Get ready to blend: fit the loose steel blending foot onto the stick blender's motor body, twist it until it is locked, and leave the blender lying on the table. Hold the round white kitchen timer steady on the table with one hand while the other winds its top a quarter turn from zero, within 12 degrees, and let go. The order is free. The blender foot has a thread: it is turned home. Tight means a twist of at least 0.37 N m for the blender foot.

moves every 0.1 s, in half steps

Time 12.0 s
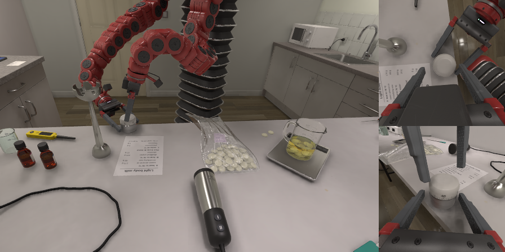C532 R445608422575536445441500419080e405547493 L447593419473596495488502599080e509540442

R428472530500504500500 L554456452486462511500
R417480520500510500500 L561464446486458511500e562496508
R409484491503518501500 L563470443486458511500e562502512
R413486462504524503480 L563474443486460511500
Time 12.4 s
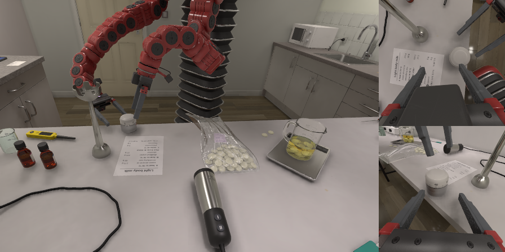C532 R431604425572536441437500422080e398543496 L456587410470593480466509593080e519538443

R428484444505528502500e511556532 L559480447487464511500
R452478437505528502500e528556526 L551486453489468510500
R471470436505528502500e534540510 L543490461491474509500
R482468435505528502500e538524500 L543492464490474507500e524510513
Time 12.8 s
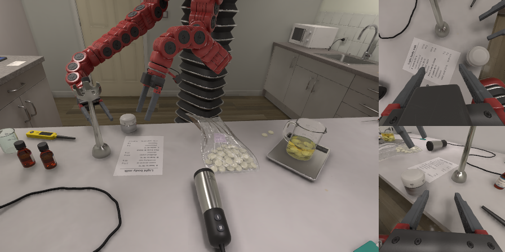C532 R421601415563540433426502432060e401551500 L465584402470590468448512584080e528538445

R495464429504532505500e550522493 L549492459490472507500e524518513
R510458420505536506500e565524488 L554494452488468508500e525520515
R526450416505538506500 L562496444487464511500
R539450419505540506500 L569498436487460511500
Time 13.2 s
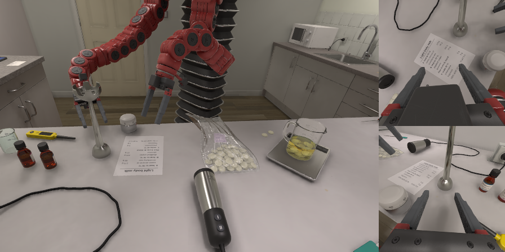C532 R421596402548545425415502447060e410554498 L473584394472586458433514573080e532541448

R541454433503534505500 L574498429486458511500e522524514
R537464453500528504500 L577500425486456511500e517526512
R527478474 L579504424486454511500e511528510
R516484488498510501500 L579506424486454511500e512518506
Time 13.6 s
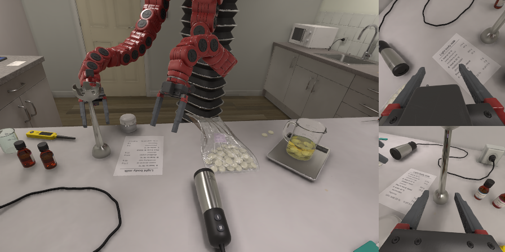C532 R427590393534547419408500462060e421556496 L486584381479581446416514553080e536544450

L576508423486454511500e505518502
R503496501 L578512422486454511500e501518497
L579514420486454511500
L577516421487456511500
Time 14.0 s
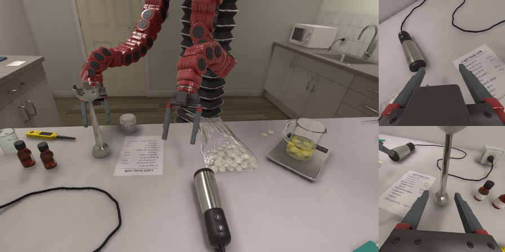C532 R428589392532547418407500463060e422556496 L498587367489576435405510529080e537547449

L579518420487454511500
L576520419488454512500
L573520422487456511500
L564518427489460510500
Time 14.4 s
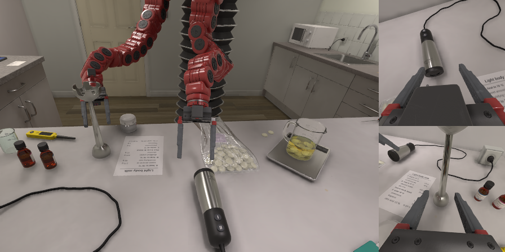C532 R428589392532547418407500463060e422556496 L512591353501571430400504503080e533550445

L551514440490466507500
L535508457494476505500
L523506478497484504500
L509500491
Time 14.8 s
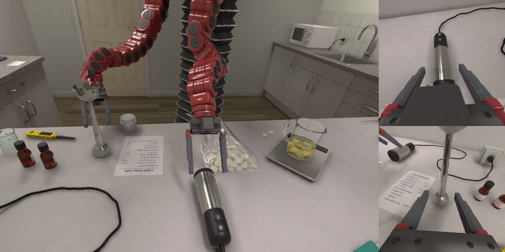C532 R428589392532547418407500463060e422556496 L519593345510569428401500487080e528551441

hold
hold
hold
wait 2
R499498503 L497492504
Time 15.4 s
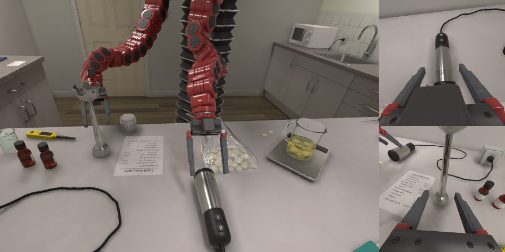C532 R428589392532547418407500463060e422556496 L519593344511569428401500485080e528551441

L498492505
R497498504
hold
hold
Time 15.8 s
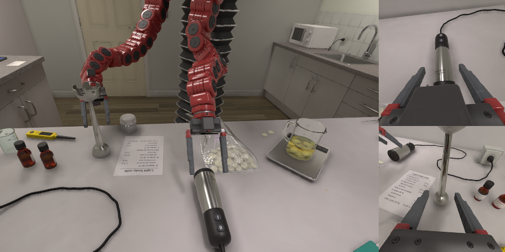C532 R427589392533547418407500463060e422556496 L519593344511569428401500485080e528551441

hold
R503498496
R506500490
R509504478
R513508467
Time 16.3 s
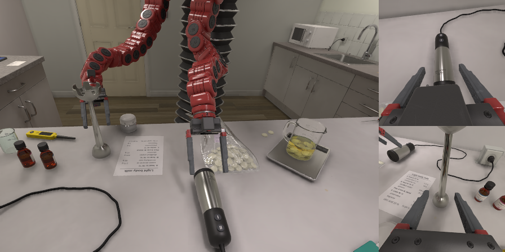C532 R428590390533547418407500463060e422555494 L519593344511569428401500485080e528551441

R517510456
R519510453500500500486
R521504456
R516502464
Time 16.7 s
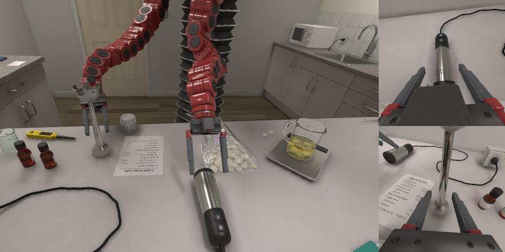C532 R431592382533547418407501463046e423549485 L519593344511569428401500485080e528551441

R513498476
R506500488501502502500
hold
hold
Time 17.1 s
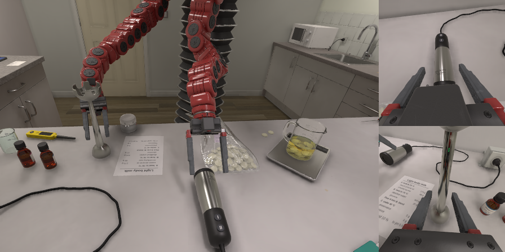C532 R433593378533547418407500463046e423541480 L519593344511569428401500485080e528551441

hold
R500494504500500500460
R502494504500500500460
R502494504500500500460
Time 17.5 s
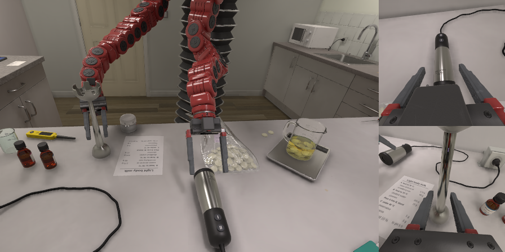C532 R432592378533547418407500463032e423540479 L519593344511569428401500485080e528551441

R503496505500500500468
hold
hold
hold
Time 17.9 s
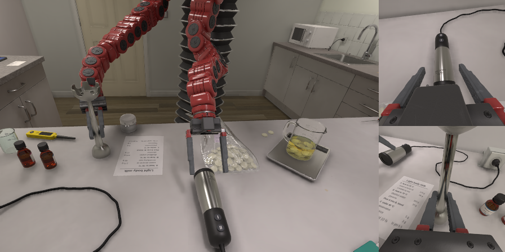C532 R433592378533547418407500463020e423539478 L519593344511569428401500485080e528551441

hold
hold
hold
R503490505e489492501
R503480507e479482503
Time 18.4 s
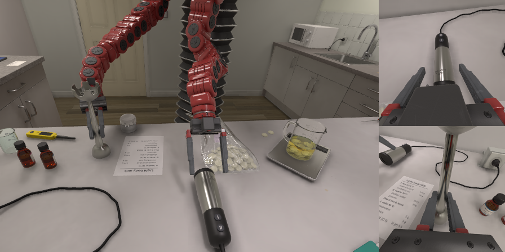C532 R433592378532547418407500463020e423539478 L519593344511569428401500485080e528551441

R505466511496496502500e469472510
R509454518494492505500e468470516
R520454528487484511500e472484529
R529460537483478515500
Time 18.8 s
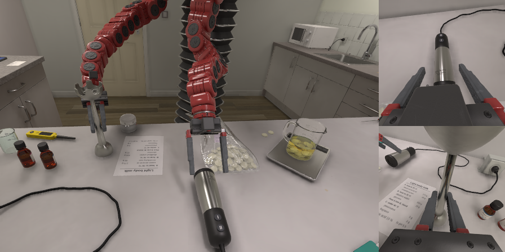C532 R435586380535545418409495459021e418534481 L519593344511569428401500485080e528551441

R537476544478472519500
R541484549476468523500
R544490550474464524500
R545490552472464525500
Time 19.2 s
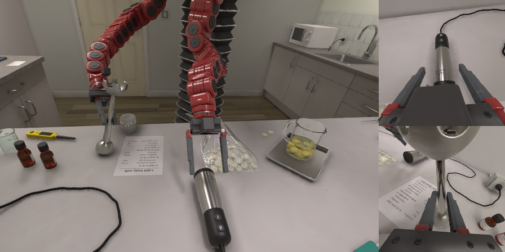C532 R442584387544539419420477445022e416538489 L519593344511569428401500485080e528551441

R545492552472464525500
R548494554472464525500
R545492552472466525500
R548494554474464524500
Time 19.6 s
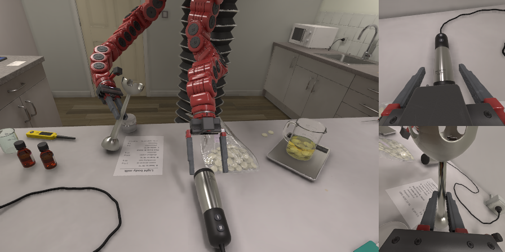C532 R449583395554534423437456436018e417544495 L519593344511569428401500485080e528551441

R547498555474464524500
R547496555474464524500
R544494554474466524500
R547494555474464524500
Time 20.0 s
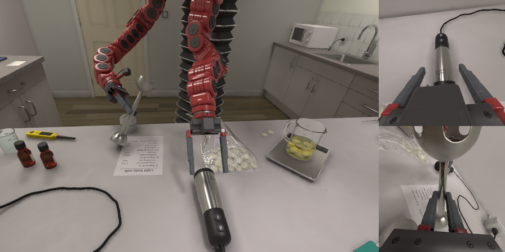C532 R457583404564532430457439433018e420548500 L519593344511569428401500485080e528551441

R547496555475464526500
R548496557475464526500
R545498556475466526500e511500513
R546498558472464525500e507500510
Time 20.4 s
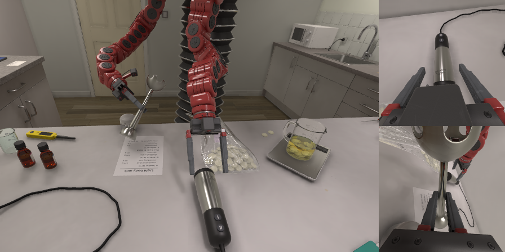C532 R465583412572532439481424437018e423549502 L519593344511569428401500485080e528551441

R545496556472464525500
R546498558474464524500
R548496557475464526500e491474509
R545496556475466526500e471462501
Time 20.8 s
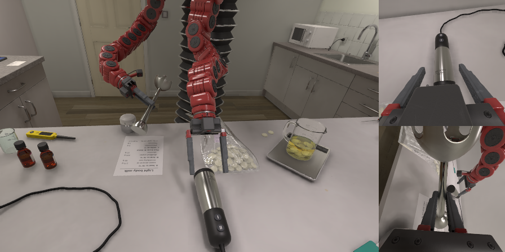C532 R472583421579535449504414449018e423547504 L519593344511569428401500485080e528551441

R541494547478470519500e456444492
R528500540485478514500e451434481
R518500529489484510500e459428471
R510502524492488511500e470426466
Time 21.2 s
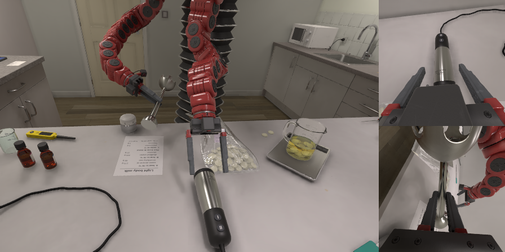C532 R477583427582537456518411459018e416537502 L519593344511569428401500485080e528551441

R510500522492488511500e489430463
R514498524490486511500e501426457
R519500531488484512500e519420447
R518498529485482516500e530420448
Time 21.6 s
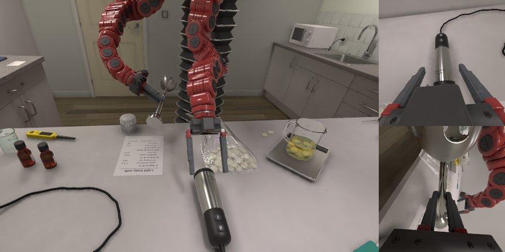C532 R480584431583539461527410466018e415525496 L519593344511569428401500485080e528551441

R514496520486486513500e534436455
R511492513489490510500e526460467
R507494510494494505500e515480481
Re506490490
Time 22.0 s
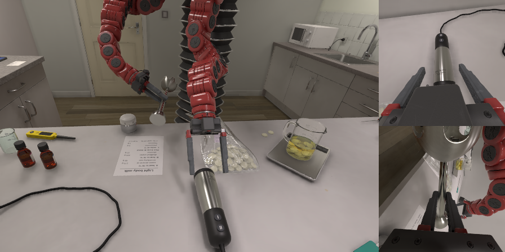C532 R482583433583543464534410472018e420516491 L519593344511569428401500485080e528551441

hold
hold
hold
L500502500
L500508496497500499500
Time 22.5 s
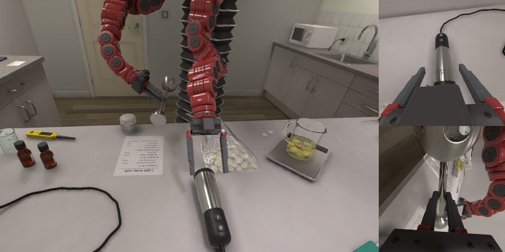C532 R482584433583543464534410472018e420516490 L519593344511569428401500485080e528551441

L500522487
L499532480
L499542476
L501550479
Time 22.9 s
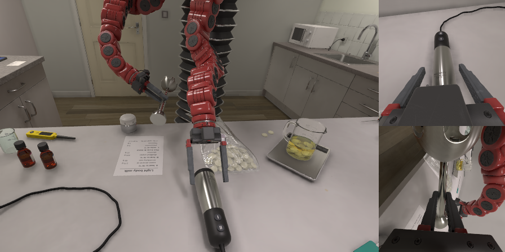C532 R482584433583543464534410472018e420516490 L519599340511568427401500485080e525553439

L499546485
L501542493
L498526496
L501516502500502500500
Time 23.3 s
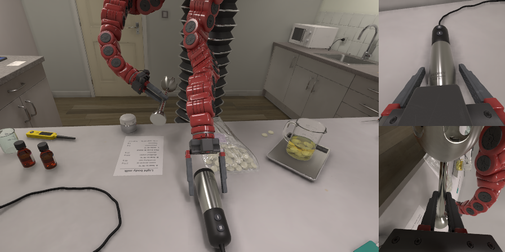C532 R482584433583543464534410472018e420516490 L520606338511568428401500485080e520556438

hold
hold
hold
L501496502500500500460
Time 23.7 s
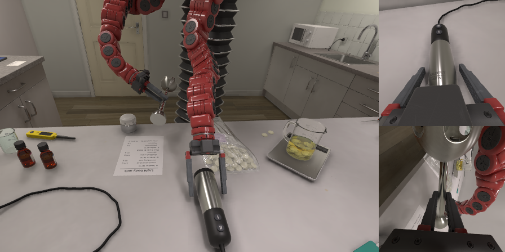C532 R482584433583543464534410472018e420516490 L519607338510568427401500486080e521556438

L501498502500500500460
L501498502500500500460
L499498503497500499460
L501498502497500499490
